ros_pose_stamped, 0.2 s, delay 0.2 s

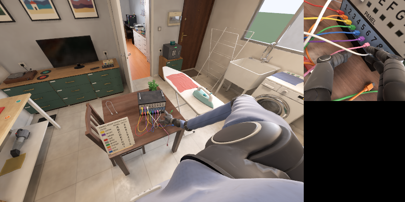R 711 -526 794, 90 18 -41, 38 -80 47, 38, tips 0 -18 177, 15 42 177, -15 44 178. Base. Camera 122 -54 1738, 61 -39 -69, -54 -84 0
pose: {position: {x: 0.7111, y: -0.5256, z: 0.7945}, orientation: {x: 0.782, y: 0.303, z: 0.537, w: 0.091}}
gripper: {position: 0.0383}
thumb: {thumb_x: 0.0000, thumb_y: -0.0177, thumb_z: 0.1767}
index: {index_x: 0.0152, index_y: 0.0419, index_z: 0.1768}
middle: {middle_x: -0.0152, middle_y: 0.0443, middle_z: 0.1777}
base: {forward: 0.0000, left: 0.0000, turn_left: 0.000}

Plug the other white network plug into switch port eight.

pose: {position: {x: 0.6894, y: -0.5334, z: 0.8062}, orientation: {x: 0.783, y: 0.306, z: 0.535, w: 0.087}}
gripper: {position: 0.0426}
thumb: {thumb_x: 0.0000, thumb_y: -0.0178, thumb_z: 0.1762}
index: {index_x: 0.0152, index_y: 0.0474, index_z: 0.1784}
middle: {middle_x: -0.0152, middle_y: 0.0471, middle_z: 0.1779}
base: {forward: 0.0001, left: 0.0000, turn_left: 0.000}
